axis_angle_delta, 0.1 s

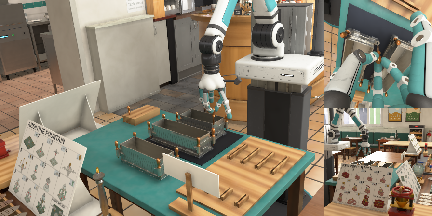R 468 -48 994, 0 0 -100, 80 -61 0, 6, tips 0 -11 146, 89 -29 145, 7 10 146, -6 9 147, -89 -29 145. Base. Camera 1520 599 1497, -70 -61 -37, -62 78 -9

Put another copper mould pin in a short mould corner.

position: 0.0 0.0 -0.2; gripper: 1.1; thumb: 0.0 2.6 -1.9; index: 0.0 0.0 0.0; middle: -1.4 -2.0 -1.6; ring: 1.4 -2.0 -1.7; little: 0.0 0.0 0.0
base: 0.0 0.0 0.0
